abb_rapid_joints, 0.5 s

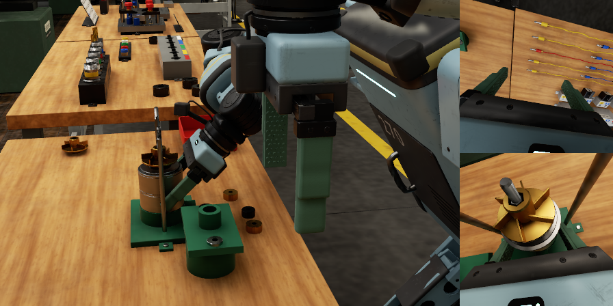R joints 113 33 -99 127 -147 88 97, 513 -100 62, 70 2 -71, 3 -100 -1, 82. L joints 19 119 30 97 121 -102 20, 419 458 327, 0 0 -100, 0 100 0, 110. Torso joints 360. Base. Camera 520 867 516, -12 -92 -37, -99 13 -1
T_ROB_R: MoveAbsJ [113.3,33.3,-98.7,127.1,-146.8,87.7,97.1], vmax, fine, tool0;
T_ROB_R: g_MoveTo 82.3;
T_ROB_L: MoveAbsJ [19.4,118.9,29.7,96.5,120.7,-101.8,20.3], vmax, fine, tool0;
T_ROB_L: g_MoveTo 110.0;
Set_torso [360.5];
Set_base [0.0,0.0,0.0];

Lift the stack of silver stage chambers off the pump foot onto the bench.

T_ROB_R: MoveAbsJ [114.2,33.4,-97.6,127.8,-145.4,88.5,96.7], vmax, fine, tool0;
T_ROB_R: g_MoveTo 71.3;
T_ROB_L: MoveAbsJ [19.6,118.7,29.7,96.7,120.7,-101.9,20.3], vmax, fine, tool0;
Set_base [0.0,0.1,0.0];
